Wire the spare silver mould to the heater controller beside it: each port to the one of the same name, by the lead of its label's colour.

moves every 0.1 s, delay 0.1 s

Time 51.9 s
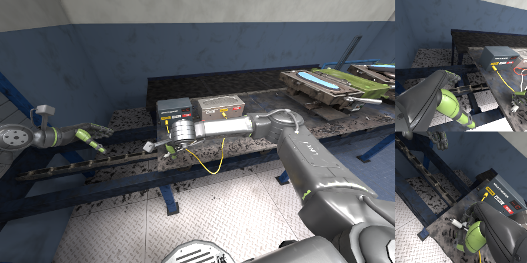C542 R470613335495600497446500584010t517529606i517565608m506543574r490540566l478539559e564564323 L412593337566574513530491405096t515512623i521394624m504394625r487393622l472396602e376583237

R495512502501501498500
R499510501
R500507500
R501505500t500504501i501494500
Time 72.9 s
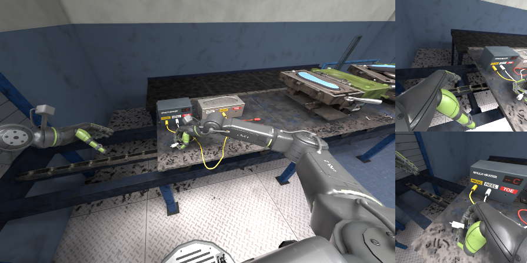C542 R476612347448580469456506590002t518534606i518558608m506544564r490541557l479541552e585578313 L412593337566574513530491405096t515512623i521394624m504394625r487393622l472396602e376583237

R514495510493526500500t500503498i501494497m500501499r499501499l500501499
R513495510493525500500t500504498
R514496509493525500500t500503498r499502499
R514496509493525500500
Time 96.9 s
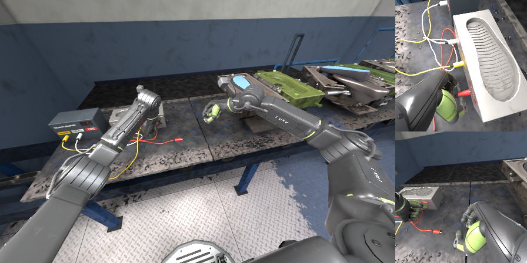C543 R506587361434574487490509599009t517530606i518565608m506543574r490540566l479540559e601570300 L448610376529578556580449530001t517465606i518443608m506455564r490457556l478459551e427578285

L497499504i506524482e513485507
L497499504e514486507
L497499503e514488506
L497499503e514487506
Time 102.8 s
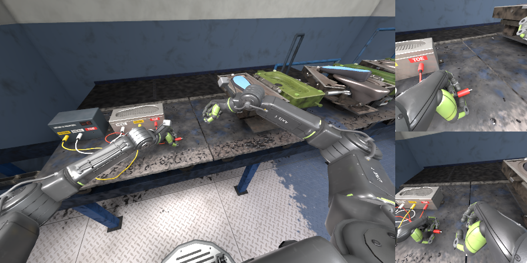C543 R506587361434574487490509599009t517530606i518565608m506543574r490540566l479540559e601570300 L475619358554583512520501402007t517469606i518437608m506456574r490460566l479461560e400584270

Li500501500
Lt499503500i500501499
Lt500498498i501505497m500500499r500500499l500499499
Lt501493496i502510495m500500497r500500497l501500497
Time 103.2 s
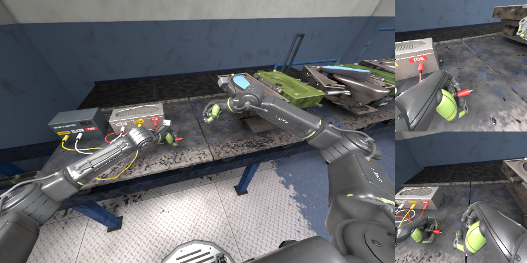C543 R506587361434574487490509599009t517530606i518565608m506543574r490540566l479540559e601570300 L475619358554583512520501402004t518467606i518440608m506457574r490460566l479461560e400584270

Lt501489495i502511495l501499497
L499500498m500500497r500500497
L499498498i502510496m500500497r500500497l501499497
L498493498499498499500m500500497r500500497
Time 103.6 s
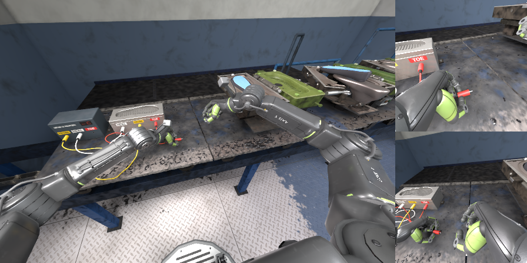C543 R506587361434574487490509599009t517530606i518565608m506543574r490540566l479540559e601570300 L475619358554583512520501402001t518466605i519443607m506457571r490460563l479460557e400584270

L496489498500496499500t501493497i501507497m500500497r500500497l500500498
L492486497500492500500t500496498i499504498m500500497r500500497l500500498
L487487496499487500500m500500497l500500498
L482488496498482500500m500500497r500499497l500499498
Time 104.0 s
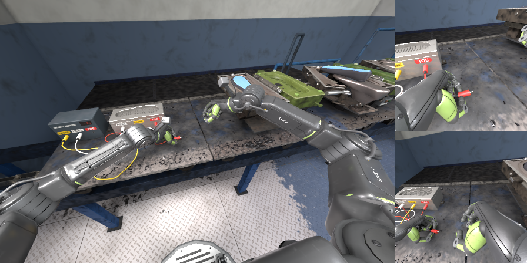C543 R506587361434574487490509599009t517530606i518565608m506543574r490540566l479540559e601570300 L473615358554583515527500404001t518466606i519443608m506456567r490460560l479460554e399583269

L478492495497478500500i501505497m500500497
L477493495497477500500
L477494495497476500500t500495498i501506497m500499499r500499499l500499499e509497508
L477493495498475500500t500494497i501507496
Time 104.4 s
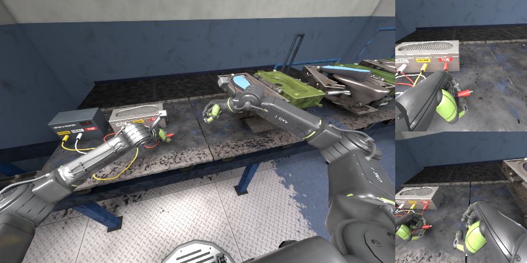C543 R506587361434574487490509599009t517530606i518565608m506543574r490540566l479540559e601570300 L464611357547584528555497416002t518466606i518442608m506456563r490459557l479459552e398583269

L477493495498476501500t501493497i502508496r500499499
L479495496497478501500t501492496i502509495r499499499
L482495497498481500500t501491495i502510494
L488496497499487500500t500492496i501509495m500499499
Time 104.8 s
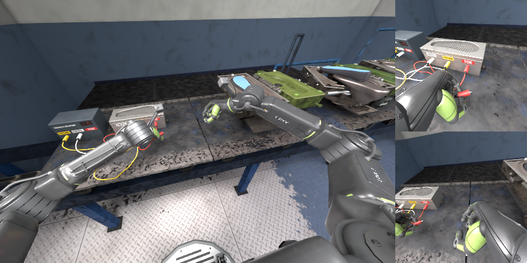C543 R506587361434574487490509599009t517530606i518565608m506543574r490540566l479540559e601570300 L455609356536585538578495438002t517466606i519443608m506455563r490458556l478458551e400583271

L492498497499492500500t500495498i501506497
Lt500496499i501505498
hold
Lt500496498
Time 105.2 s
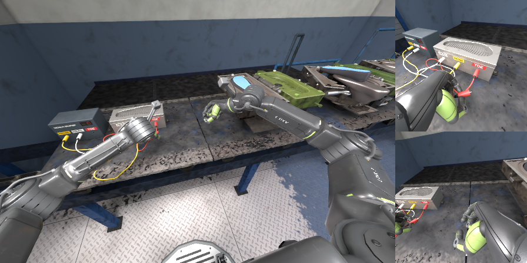C543 R506587361434574487490509599009t517530606i518565608m506543574r490540566l479540559e601570300 L450608355529586543588494453002t517466606i519443608m506455562r490457556l478458551e401583272

hold
hold
L499500499500500500500
L498499498
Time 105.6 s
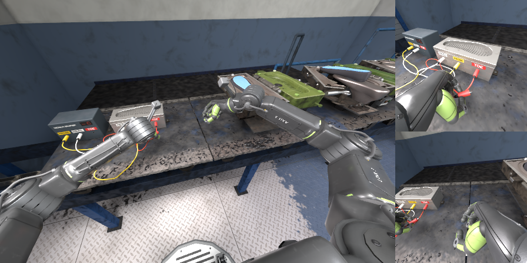C543 R506587361434574487490509599009t517530606i518565608m506543574r490540566l479540559e601570300 L451608356529586543588494453003t517466606i519442608m506455562r490457556l478458551e401583272

L493495498500498500500
L485491497500495500500e503492506
L472488496499490500500e499490504
L460487496499487500500e495491500
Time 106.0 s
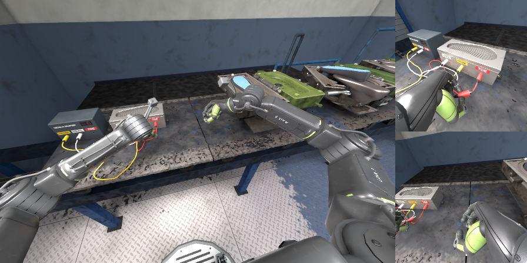C543 R506587361434574487490509599009t517530606i518565608m506543574r490540566l479540559e601570300 L446605355526586544591494458003t517466606i519442608m506455562r490457556l478458551e400581272

L451491496499485500500e493493497
L445497495499484500500e491495495
L444500495499483500500e492496495
L444500495499483500500e494496496
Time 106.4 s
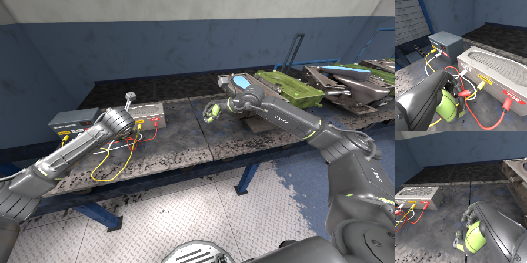C543 R506587361434574487490509599009t517530606i518565608m506543574r490540566l479540559e601570300 L424601354516587547598493480003t517466606i519442608m506455562r490457556l478458551e394578268

L445500495499484500500e496497497
L444501495499484500500e497496499
L444501495499484500500e499494502
L446502496499483500500e501494503
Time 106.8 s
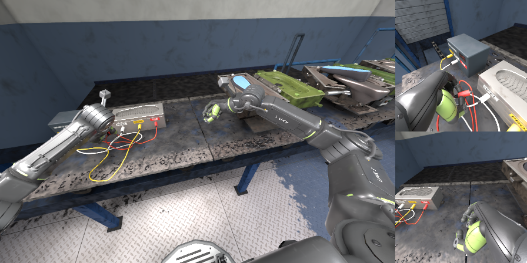C543 R506587361434574487490509599009t517530606i518565608m506543574r490540566l479540559e601570300 L400601353504587548600493504003t517466606i519442608m506455562r490457556l478458551e388576263

L452510496499484500500
L459518497499485500500
L472520500499489500500i501506497
L484517503500493501500
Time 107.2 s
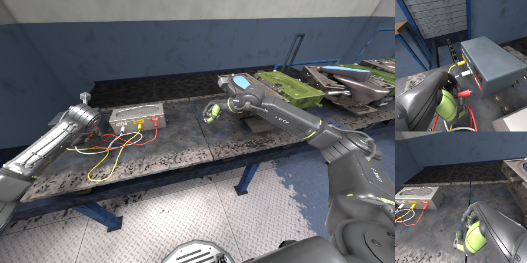C543 R506587361434574487490509599009t517530606i518565608m506543574r490540566l479540559e601570300 L381606352494588547597493525003t517466606i519442608m506455562r490457556l478458551e387576261

L492511503500496501500i501505497
L497504502
hold
hold
